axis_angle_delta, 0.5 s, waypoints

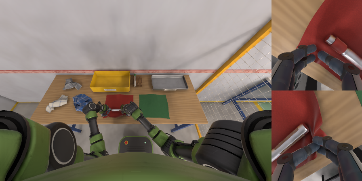R 373 85 32, -1 -2 -100, -56 -83 2, 0, tips 0 -3 141, 12 1 143, -12 5 144. L 372 278 30, -1 1 -100, 55 -84 -2, 3, tips 0 10 143, 12 -9 147, -12 -9 147. Base. Head 0 58. Camera 101 1 882, 53 0 -85, 0 -100 0

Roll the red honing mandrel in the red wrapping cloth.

right thumb: 0.0 1.9 -1.2; index: 0.0 -1.4 -0.8; middle: 0.0 -1.8 -0.9
left position: -0.6 -0.1 0.0; rotation: -0.02 0.02 -1.00 4.1; gripper: 3.1; thumb: 0.0 1.5 0.2; index: 0.0 -1.5 0.0; middle: 0.0 -1.5 0.0
